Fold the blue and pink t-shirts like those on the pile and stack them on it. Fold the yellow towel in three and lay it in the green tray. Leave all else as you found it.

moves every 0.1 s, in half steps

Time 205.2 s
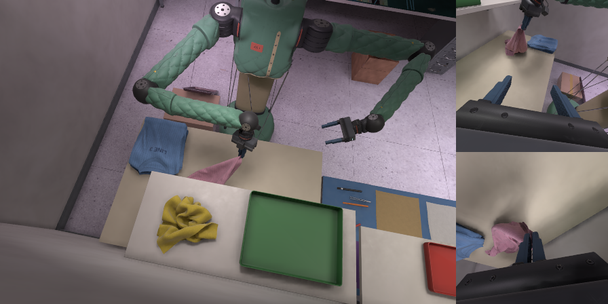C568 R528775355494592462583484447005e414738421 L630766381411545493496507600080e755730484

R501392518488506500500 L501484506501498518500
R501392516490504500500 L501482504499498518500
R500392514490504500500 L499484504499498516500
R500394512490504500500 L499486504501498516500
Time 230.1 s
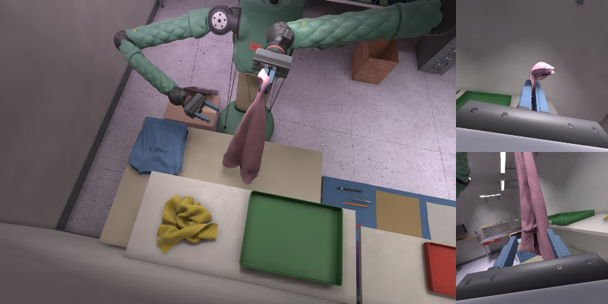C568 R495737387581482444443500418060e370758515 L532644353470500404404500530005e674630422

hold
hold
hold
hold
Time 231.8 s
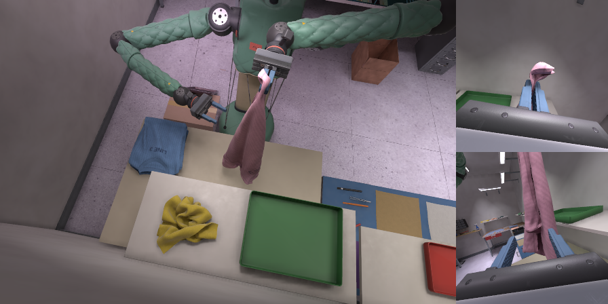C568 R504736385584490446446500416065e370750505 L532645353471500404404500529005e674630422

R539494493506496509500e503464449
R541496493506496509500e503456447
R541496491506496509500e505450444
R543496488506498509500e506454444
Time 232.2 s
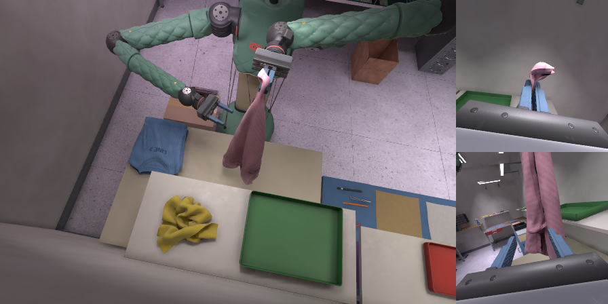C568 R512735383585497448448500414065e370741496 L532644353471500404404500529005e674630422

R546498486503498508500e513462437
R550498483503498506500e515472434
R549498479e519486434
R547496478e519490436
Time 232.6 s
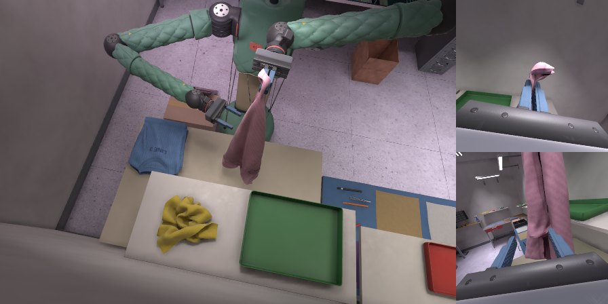C568 R521735379586500449449500414065e373734483 L532644353471500404404500529005e674630422

R537496481
R524496488
R513496496
hold
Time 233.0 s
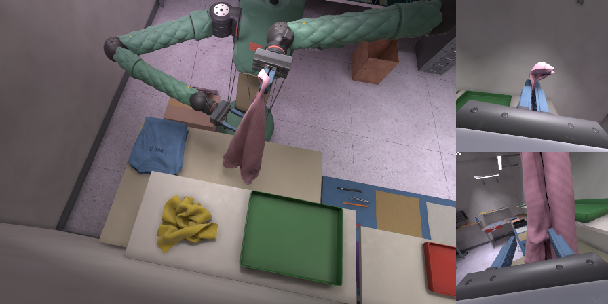C568 R525735376586500449449500414065e375732476 L532644353470500404404500530005e673630422

hold
hold
hold
R504498497
R501496492
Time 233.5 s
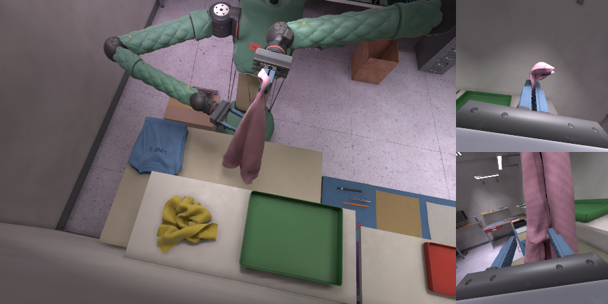C568 R525736376586500449449500414065e375732476 L532644353470500404404500530005e674630422

R500496486
R499496482
R501498482
R503496481
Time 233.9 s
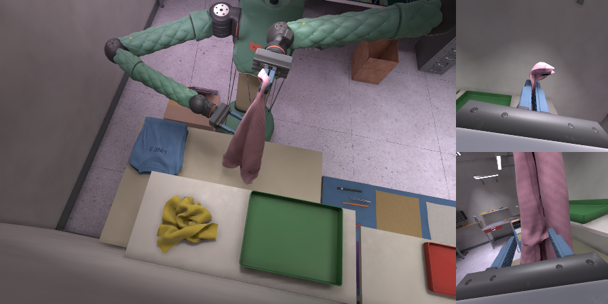C568 R525736372586500449449500414065e376733474 L532644353470500404404500530005e674630422

R509496484
R516496487
R522496488
R523496490
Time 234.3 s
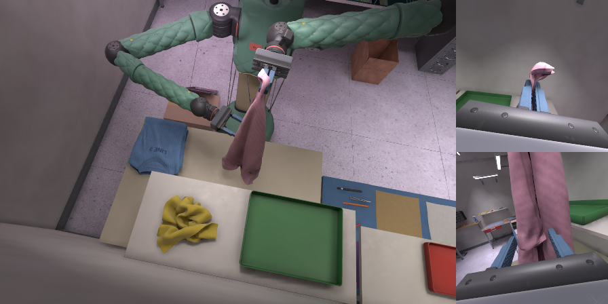C568 R527735368586500449449500414065e378733470 L532644353471500404404500529005e674630422

R519498495
R514498498
R510496500
hold
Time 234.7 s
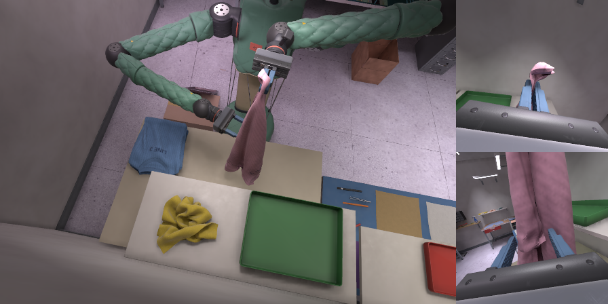C568 R529736367586500449449500414065e379732467 L532644353470500404404500530005e673630422

hold
hold
hold
hold
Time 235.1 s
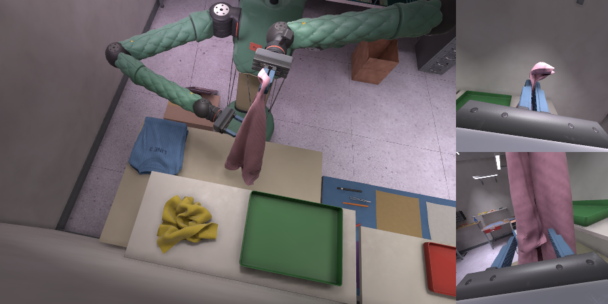C568 R529735367586500449449500414065e379732467 L532644353470500404404500530005e674630422

hold
hold
hold
hold
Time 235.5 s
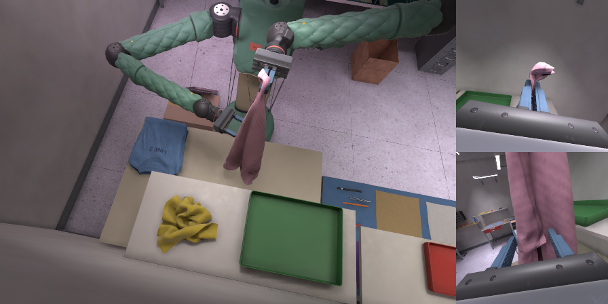C568 R529735367586500449449500414065e379732467 L532644353470500404404500530005e674630422

hold
hold
hold
hold
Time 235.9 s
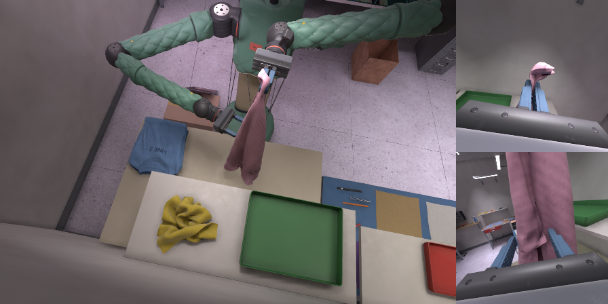C568 R529735367586500449449500414065e379732467 L532644353470500404404500530005e673630422

hold
hold
hold
hold
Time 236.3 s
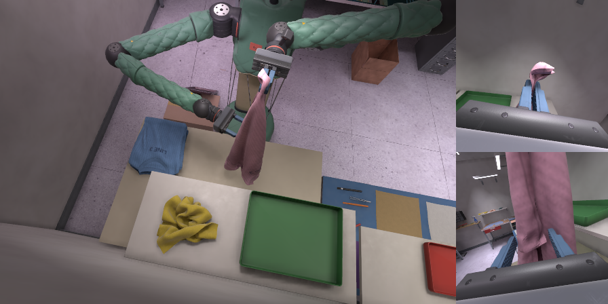C568 R529735367586500449449500414065e379732467 L532644353470500404404500530005e673630422

hold
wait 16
R504498501500500500490
R506498499500500500490
R506498499500500500490
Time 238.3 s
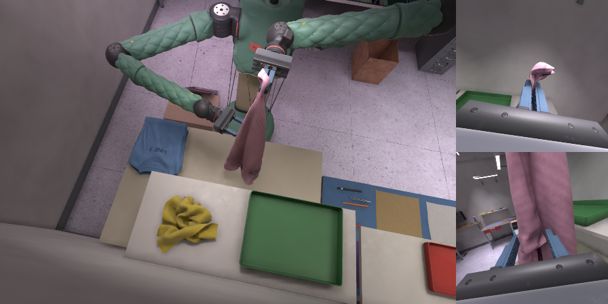C568 R530736367586500449449500414055e379732467 L532644353470500404404500530005e673630422

R506496499500500500490
R506498499500500500490
R506498499498500500490
R506498499498500500490
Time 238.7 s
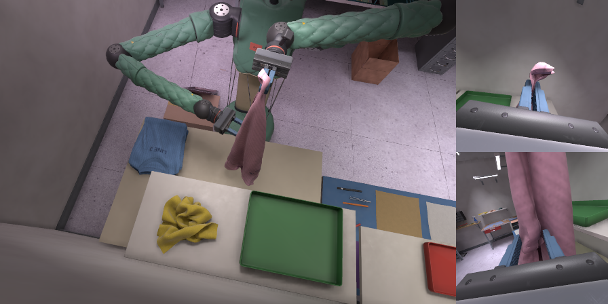C568 R530736366586500449449500414041e380732466 L532644353470500404404500530005e673630422

R506498499500500500490
R506498499500500500490
R504496501500500500490
R505496503500500500490
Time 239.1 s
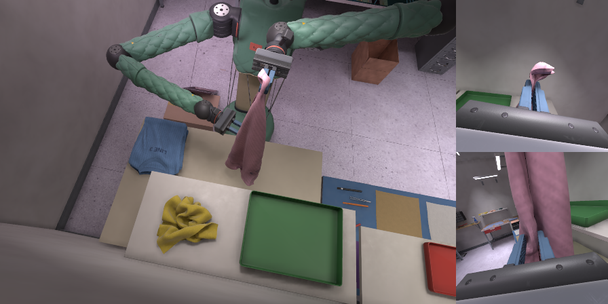C568 R531736366586500449449500414021e380733465 L532645353470500404404500530005e673630422

R503496504500500500490
R502498502500500500490
R502498502500500502493
R504498501500500502494
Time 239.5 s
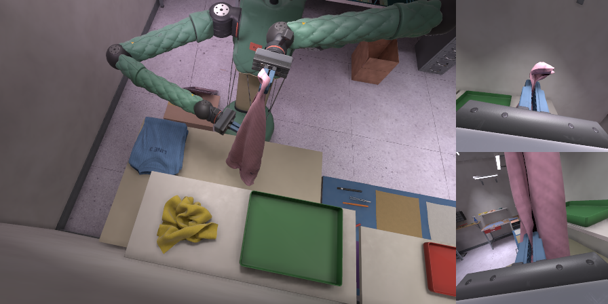C568 R530736366586500449449500414006e380732465 L532644353470500404404500530005e674630422

R505496503
hold
hold
hold
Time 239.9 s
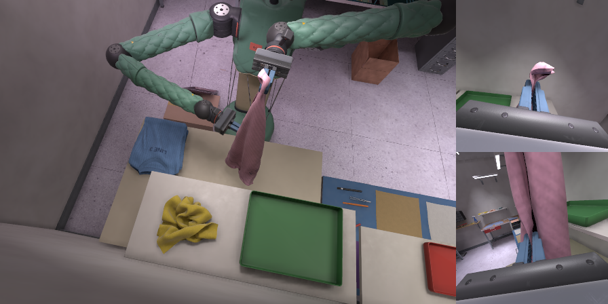C568 R531736366586500449449500414004e380732465 L532644353470500404404500530005e673630422

R505496503500500500490
hold
hold
hold
R502496502
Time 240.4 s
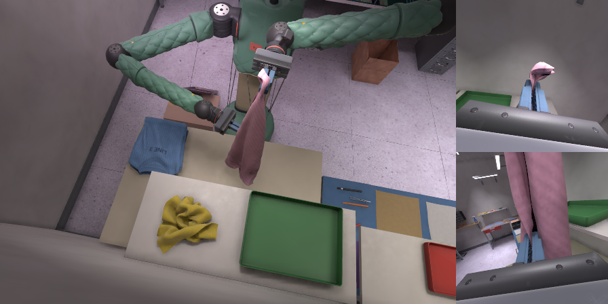C568 R531736366586500449449500414004e380732465 L532644353470500404404500530005e673630422

hold
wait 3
R503496504 L507496503500498500500
R499490508502502502500 L517496503502498500500
R494486511503504506500 L529494505506498499500
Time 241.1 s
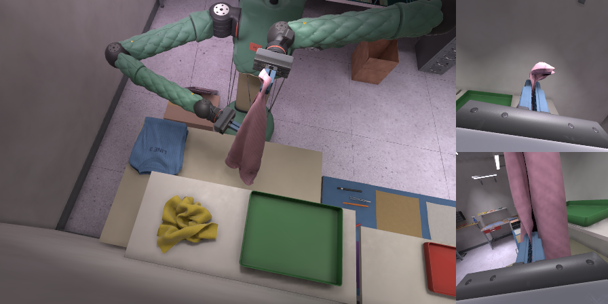C568 R530735366586501448448501414004e380730466 L534645353471501404404500529005e674630423

R491480516505506507500 L542494509508498499500
R487478519508506509500 L550494509510498498500
R483476517508506511500 L552498509512498498500
R480474516508506511500 L552498507512498498500
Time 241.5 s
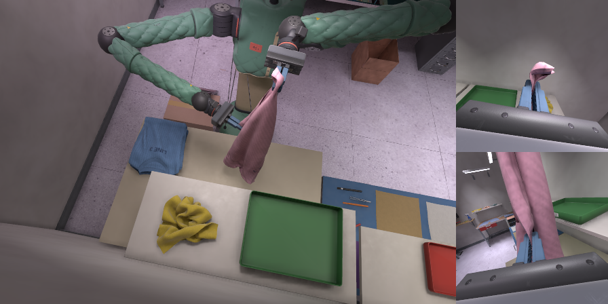C568 R526731369583509445445501417004e378712470 L543644355472509404404500528005e682632426

R480472516508508509500 L550500506512496498500e531510513
R476470516508508509500 L552502505512496498500e533512515
R476470514508508509500 L552504507510498498500e535516512
R476468516508506509500 L554506509510498496500
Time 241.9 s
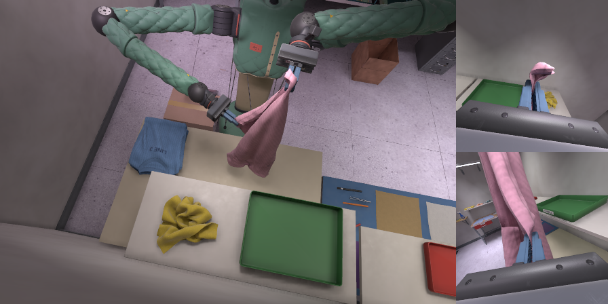C568 R521726372579516441440502420004e379694478 L553645355474516405404499526005e691634431

R478464516508506511500 L556508508510498496500
R478462514508506511500 L556510506510496498500
R478460514508508509500 L554514507510496498500
R478458514508508509500 L552518509512498498500
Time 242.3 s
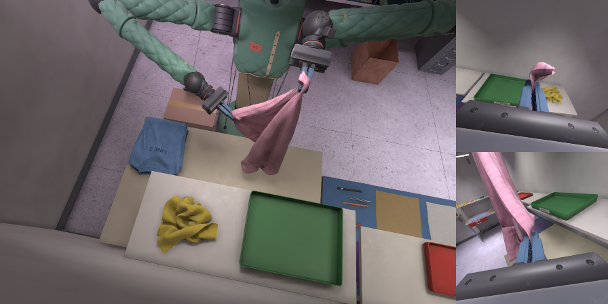C568 R516718375575524439437503423004e382675487 L564648357476523406403499525005e699639434

R476456514508508509500 L552518509512498498500e535524512
R476450512510508508500 L555520511512498498500e535524512
R478446514510508510500 L555524513511496496500e534526510
R486454511508506509500 L543522511510498496500e525522504
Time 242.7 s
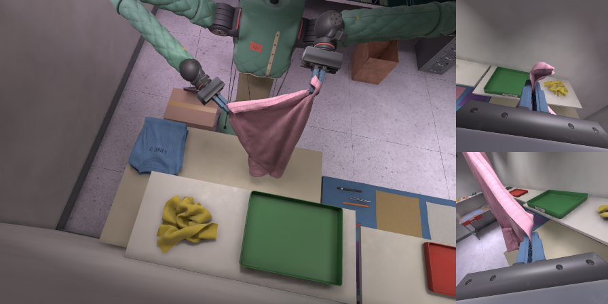C568 R511708377571532437433503426004e388656499 L574653358478532408403499523005e708644438

R493468507 L528516507506498499500
R496480503503502504500 L515508504504498499500
R494484503e508490501 L509506503
R495484505502502502500e500500500 L509506505504498499500
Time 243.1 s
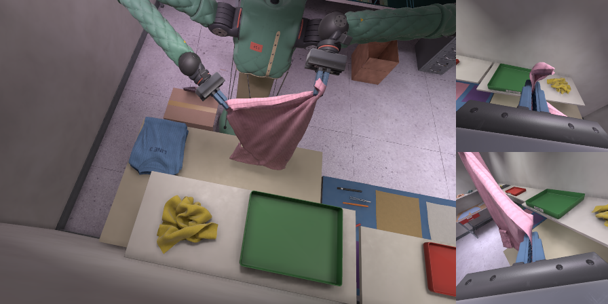C568 R510705378569535437432503427004e392649504 L577656359478534409403499523005e711646439

R495484507502504502500e498504498 L512506508
R495480507503504504500 L514504508502500500500
R497480509 L517506507502500500500
R497466509503504506500e510484508 L526514510506498499500
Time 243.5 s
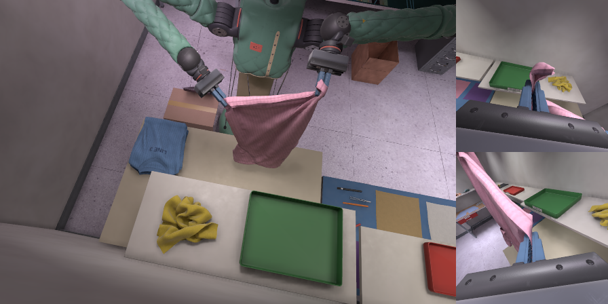C568 R509701379567538436430503428004e393648507 L580658360479536409403499522005e713648440

R495450509507508507500e517472517 L535526512510496496500
R496436511508508511500e522468521 L539532515513496496500e522530496
R498434513508508511500e517476515 L540532517514498498500e524544486
R500434512510508510500e514484508 L536534518514498498500e522542486
